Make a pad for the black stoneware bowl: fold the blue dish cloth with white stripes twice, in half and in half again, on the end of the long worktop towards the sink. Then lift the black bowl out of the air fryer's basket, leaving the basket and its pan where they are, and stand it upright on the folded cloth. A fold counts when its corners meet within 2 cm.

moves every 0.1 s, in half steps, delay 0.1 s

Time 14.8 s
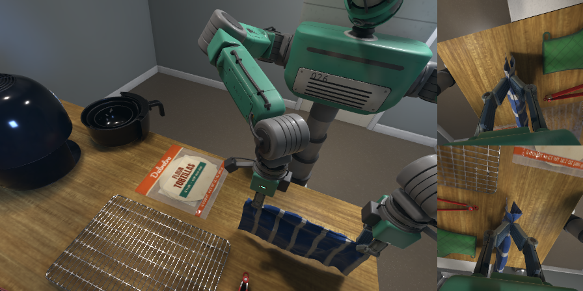C544 R530615323500600500542500591003e505545404 L585615298500600500458500409004e666556325

R514514534485502506500 L518512531485502506500
R523524554478502511500 L527522551478500511500e553498491
R530534567473500515500 L532530564475500514500e558500493
R533542570470500513500e481472531 L535540570472500513500e550502496
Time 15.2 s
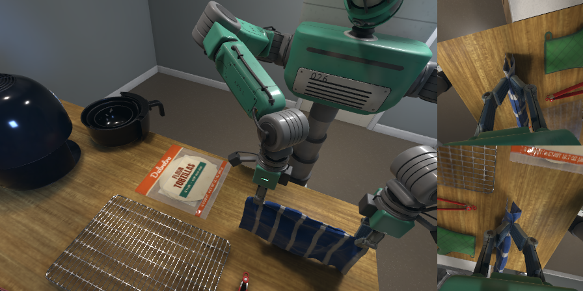C544 R533618329495599490542511590003e501540409 L588619304496599490458489410004e674554324

R533546570472500513500e491478523 L533546570472500513500e538504497
R533548570474500512500e502484510 L533550568472500513500e526510496
R533552568474500512500e510490498 L533552568472500513500e515516494
R532552566472500513500e513504485 L532552566474500512500e503524495
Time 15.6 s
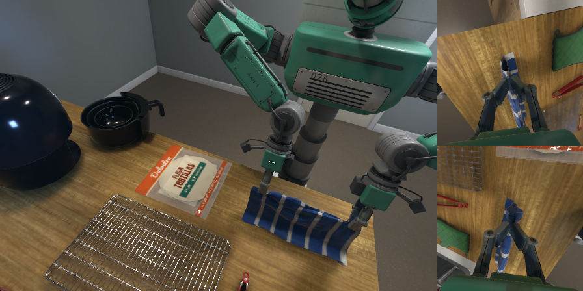C544 R540629344486594470540533585003e499534415 L595629318486594470460467415004e683555323

R530554567474500512500e511524475 L532554566474500512500e490532494
R529552563476502512500e511540467 L529552563476500512500e482540494
R526548558480502509500e512550462 L526550558480500509500e477544497
R524540550487500505500 L522542550487500505500e476538495
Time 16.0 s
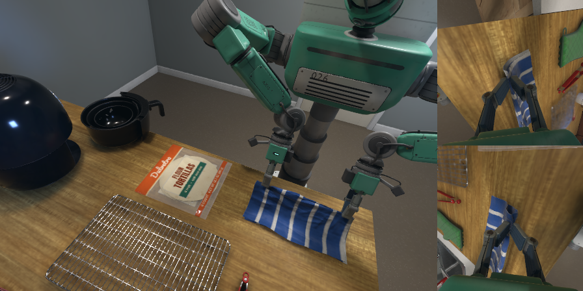C544 R547642359477584451536554576003e502540409 L602642334477584451464446424004e681563322

R520534542 L518534543e485532495
R514526532 L516524533500500500500
R509518522 L511516522
R505508513 L505508513
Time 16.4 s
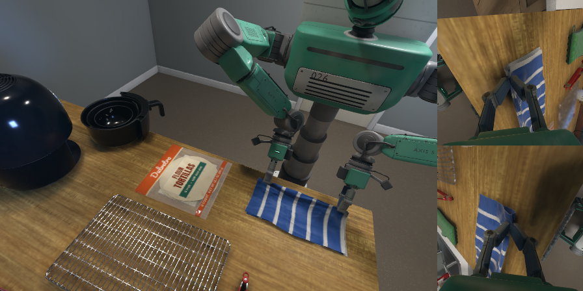C544 R551648366476582448535558574003e503546405 L606648341476582448465442426004e678568322

hold
hold
hold
hold
hold
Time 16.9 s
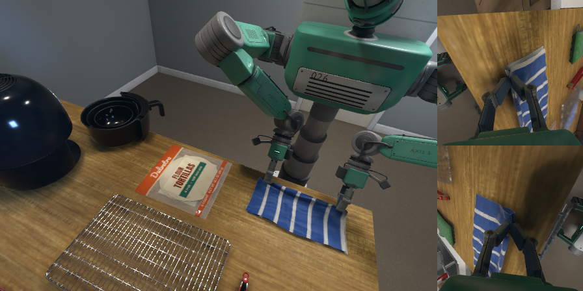C544 R551650368476582448535557574003e504547404 L606650342476582448465443426004e677569322

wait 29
R501498504500500500521 L501496504500498500520
R499494506 L501494506
R503482512 L503482514
R507468519500502500500 L507468519500502500500
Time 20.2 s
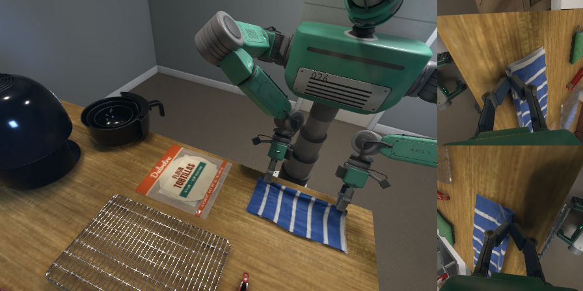C544 R551649368476582448535557574003e503547404 L606649343476582448466443426012e677569322

R515460527503510497500 L507460523504510499500
R519460530507520496514 L506460517508520498500
R522468526507526494500 L497468503511530495500e551466500
R523478519508528490503 L487478487513534495504e552474504
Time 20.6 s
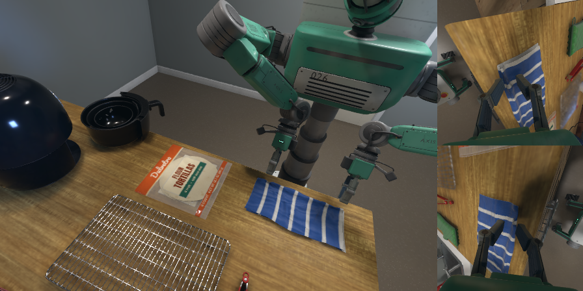C544 R554641374473584453543554572025e505541406 L607642347472584454457446427024e680563322

R522486513507528488500 L478486474514534497500
R520492508505528486504 L470490470514536499507
R522494505503528487500 L465492467514536499500
R523496503503528485503 L464494468514536497504
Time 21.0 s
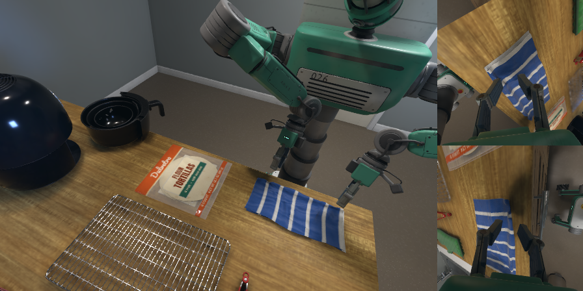C544 R559639376472588463562546563032e507540405 L602639341464589471438454436031e690558323

R523496501501526485500e496518493 L464496468514534497500
R522496499501526485503e494520493 L460494470514534497500e492494500
R524498496501528485500 L459496473513536495500e481502498
R523498493498528484500 L459496475513536493503
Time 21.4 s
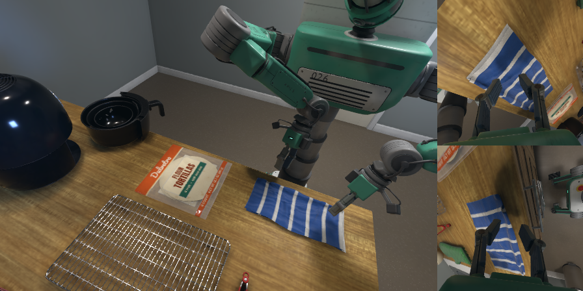C544 R564639375475592469578538550038e507543403 L594639334462592490423462449035e691554323

R522498491498528484500 L458498479513536493500
R523498486499530486500 L459498481510536491500
R523500484499532486500 L457500485508536490500
R523502482501534485500e504524489 L458500489507536488500
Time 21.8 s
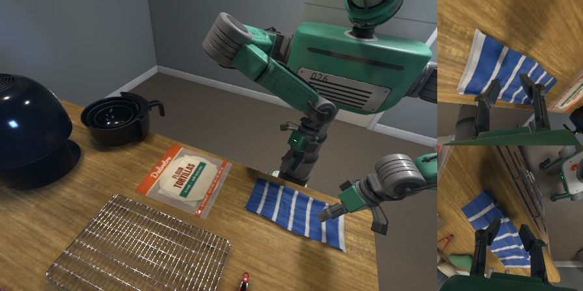C544 R569639372478594474590530531038e508546402 L585639328467594507410471468038e683557323

R522502478501534485500e504526489 L460502495505536488500
R521502475501534485500e505526488 L463502499501536487500
R518502473501534485500e504524491 L466504504499536488500
R516504472501534485500e506526490 L466502506499534488500
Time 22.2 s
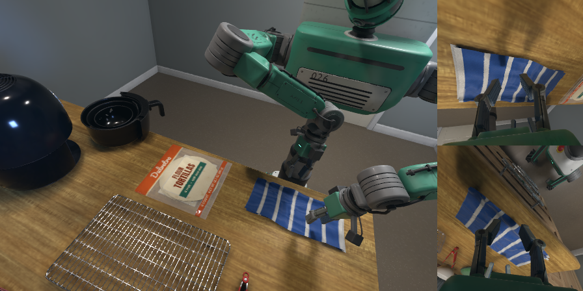C544 R574640367482596480598519507038e510551399 L577640326480596518402481492038e671562323

R513506470499534486500e504528491 L471506509499534486500
R511506467497536486500 L472504511499536486500
R509506467497536486500 L477506514497536486500
R506506466497534486500 L479506515495534487500
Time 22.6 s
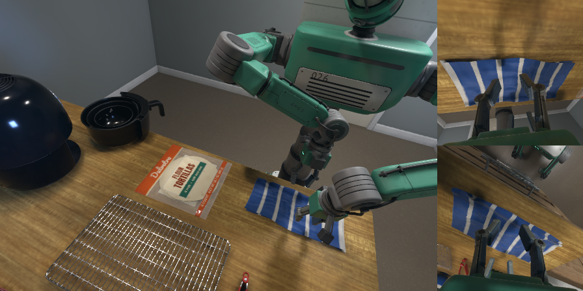C544 R576642360487598483598510481038e511555397 L571642328494598521402490518038e657565326

R503504470495528489500 L484504512495530489500
R500504475496524491500e496522499 L488504511496524491500e463516517
R500502482496518493500 L494502508497518495500
R499502488497514497500 L497502507497512497500
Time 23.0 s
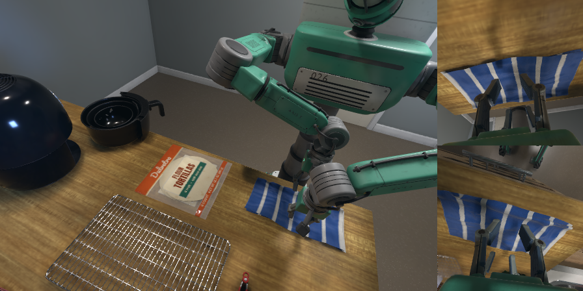C544 R577643353491598483592502462038e511559396 L567644330506598518408499538038e646566330

R501498494498506499500 L499498504500506498500
L501498504
hold
R500496502500500500500
R501500504 L503500503
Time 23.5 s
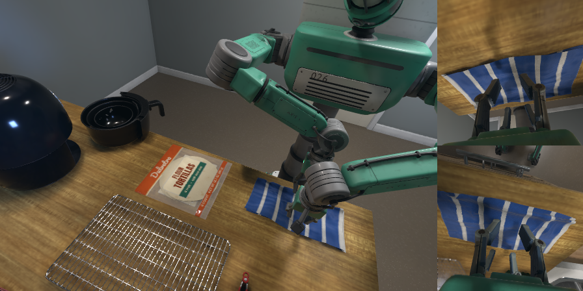C544 R577644352492598483591500458038e511560396 L567644330508598518409500542038e644567331

R503510512 L502510510498500500500
R503524520 L502522518
R502528518 L500526518498502500500
R501526512e496522499 L501526514
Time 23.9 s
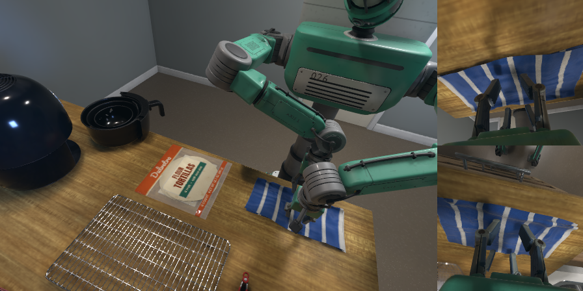C544 R577647354492598483591500458038e510561396 L567647333508598517409500542038e644568331

R502520508 L502520508
R501514504 L503514503
R502510501 L502510501
R502512501500500500490 L502510501500500500491
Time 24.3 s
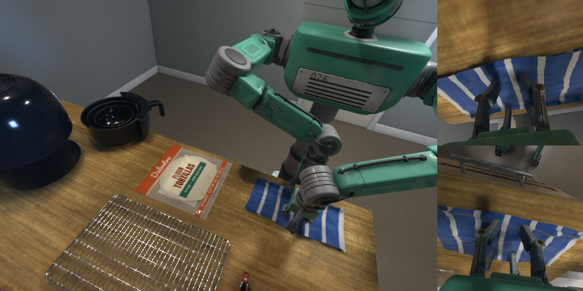C544 R577652355492598483591500458038e510564396 L567652334508598517409500542038e643570331

R500508500 L500506500
R500504500500500500490 L500506498500500500490
R500504498
R497504497500500500490 L499506496
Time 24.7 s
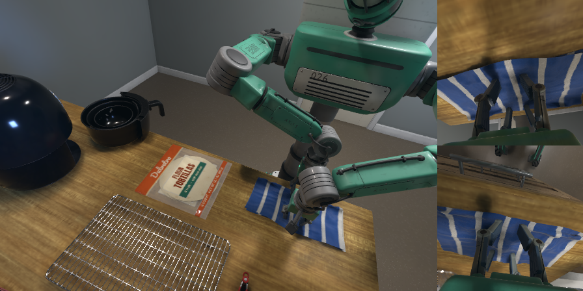C544 R577652355492598483591500458028e511565395 L567652333508598516409500543028e642571332

R497504497500500500490 L501506496500500500490
R497504497500500500490 L501504496500500500490
R497504497500500500490 L499504496502500500491
R497504497500500500491 L499504496502500500491
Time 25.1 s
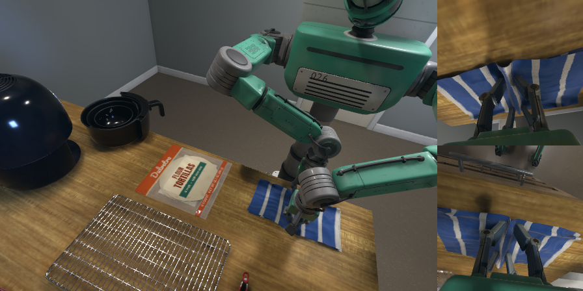C544 R577653354492598483591500458014e511565396 L566652333508598516410500543014e642571332

R499504496500500500494 L500504498500500500495
L501504498
R500502500
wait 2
R500502500500500500490
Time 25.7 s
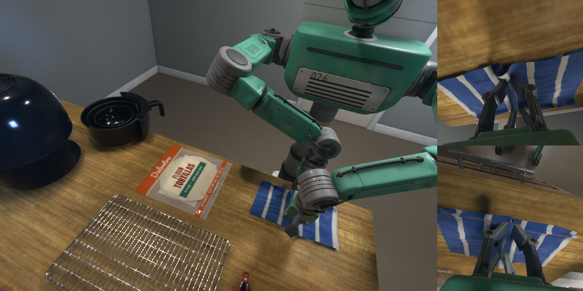C544 R576653353492598483591500458006e511565396 L566653332508598517410500543004e642572332

R500492500 L502492500
R502472500e497492503 L504474499
R508448498e497480505 L508448498500500500490e511482493
R516426496e503466503 L516424496
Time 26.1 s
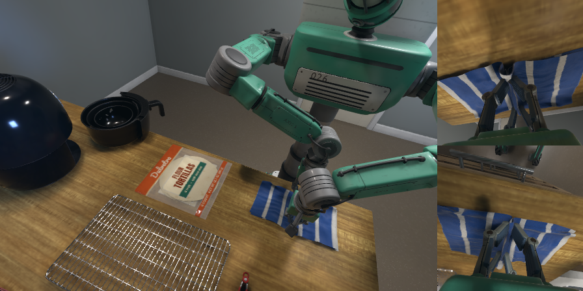C544 R576651353492598483591500458005e510564396 L566651332508598517409500543004e642570332

R529414491e516460498 L530412489
R543410484e529458493 L541410484
R556414476e546464485 L554414477
R565422472e555470481 L565420472
